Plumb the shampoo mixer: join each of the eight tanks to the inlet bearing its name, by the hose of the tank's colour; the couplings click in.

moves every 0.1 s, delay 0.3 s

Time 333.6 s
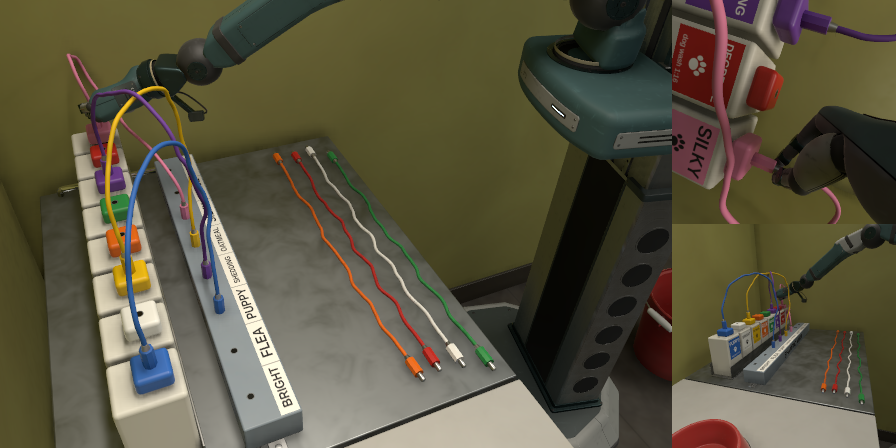C540 R391631483430546555438499421000t508539624i517550625m507545562e522563482

hold
R501497500t509523491i505477488m500500501
R501496500t508509497i502492496m500499505
R501495500t507493500i499510500m500499506
R503494499t506486501i498516500m500498508
R508495495500499500500t504485501i498518500m499499508
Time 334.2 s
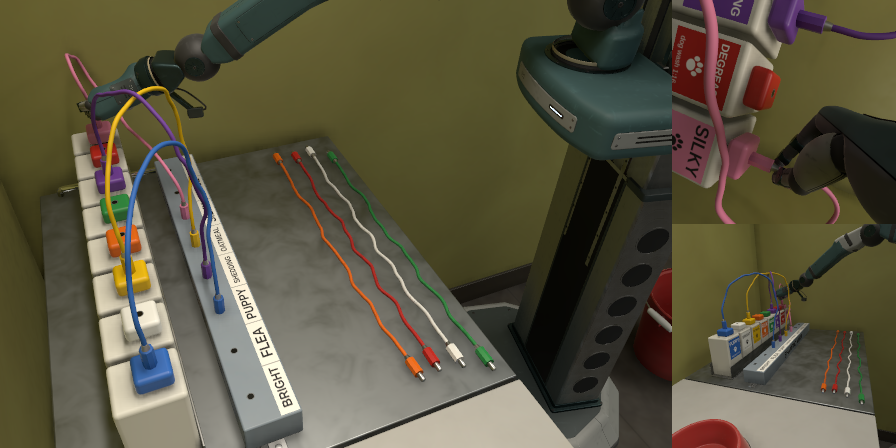C540 R391630483430547554438499421000t509540623i517550625m507545563e522561482

R515497492i498512500
R525502493500499500500t500497500i499504500m500500502
R535506496m500501501
R544511499i500499500
R550516503500500499500
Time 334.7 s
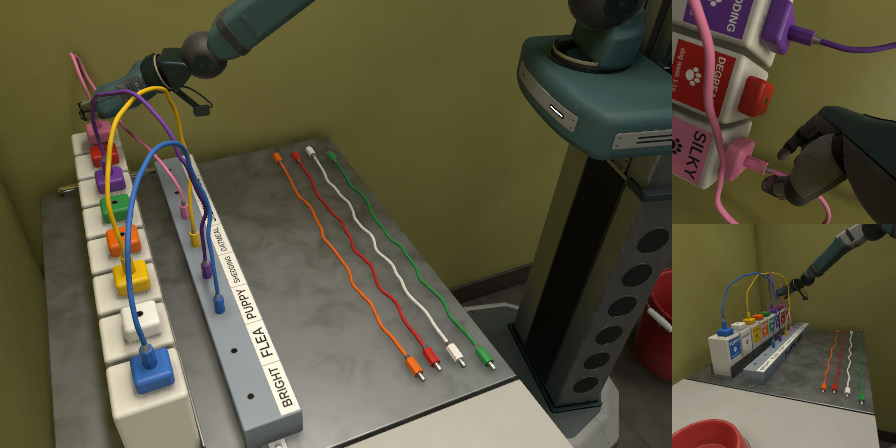C540 R395628481430547554439499421015t516525624i515568625m506543574e523556481

R553519506
R554520509
R553520509500501500500
R553520509
R553519506498501499500
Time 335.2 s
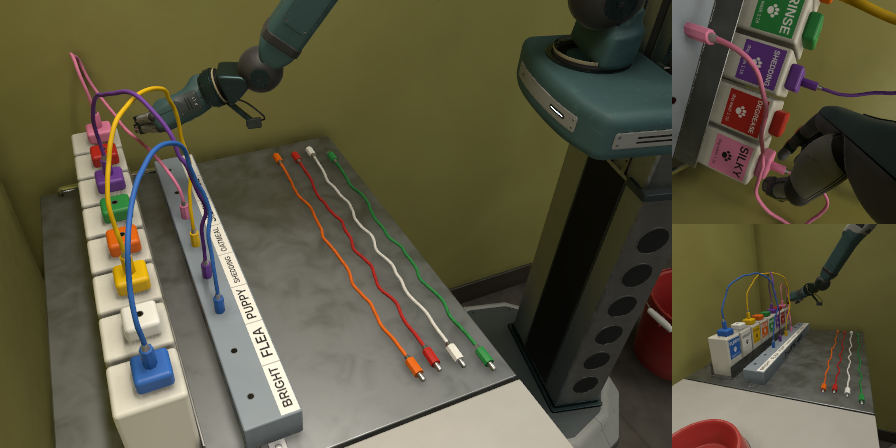C540 R419635481430547553439499420015t515526624i515568625m506544574e528541481

R554518501496502497500
R553515493493502495500
R551511485490502494500
R546507476487502492500
R542503469485502490500
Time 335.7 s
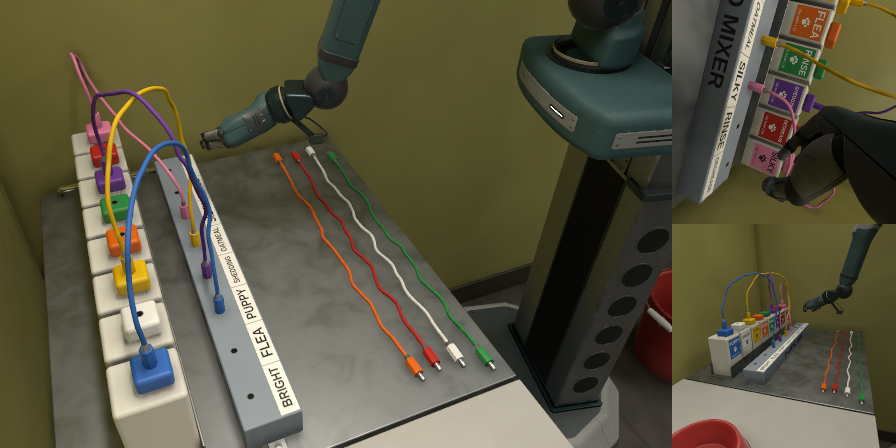C540 R447645483432550553438498422015t515526624i515568625m506544574e532534481

R539501465484502489500
R538501463484502488500
R537501461484503488500
R537500460484503487500
R538500460485503487500
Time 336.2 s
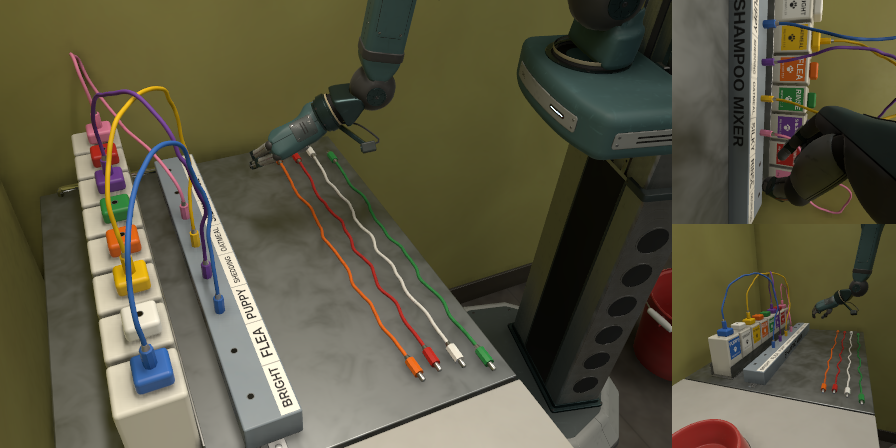C540 R470648469443572540434489425015t515526624i515568625m506544574e538526476

R538500460486503486500
R537502458487503485500
R535503456488503485500
R533505455489503485500
R530507453489504485500
